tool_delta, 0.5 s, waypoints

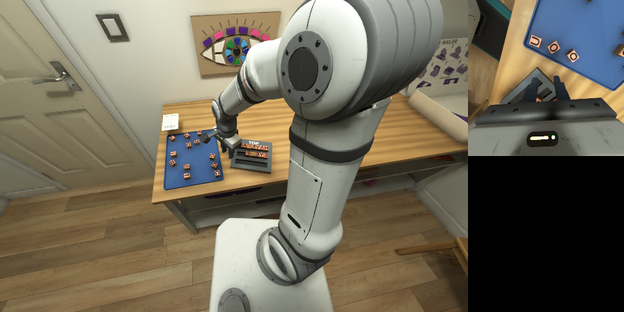R -26 536 412, 0 100 0, -68 0 73, 32. Camera 620, 0 80 59, 100 0 0

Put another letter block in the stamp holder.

R558522513500500445500
